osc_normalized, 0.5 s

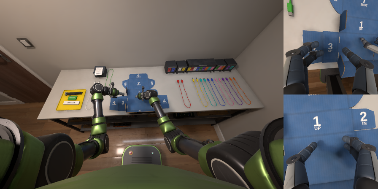R 610 -11 841, 47 -5 -88, 2 -100 6, 68, tips 0 -45 147, 12 38 146, -12 42 148. L 570 206 925, 32 -14 -94, 0 -99 15, 53, tips 0 39 146, 12 -38 147, -12 -24 144. Base. Head 0 58. Camera 106 1 1694, 53 0 -85, 0 -100 0

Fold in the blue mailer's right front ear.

[-0.254, -0.275, 0.331, 0.113, 0.078, 0.043, 0.03, 0.000, 0.043, -0.004, 0.000, 0.002, 0.000, 0.000, -0.036, -0.015, 0.174, -0.590, -0.081, 0.260, -0.152, 0.110, 0.04, 0.000, 0.000, 0.000, 0.000, 0.000, 0.000, 0.000, -0.032, 0.005, 0.000, 0.000, 0.001, 0.000, 0.000]
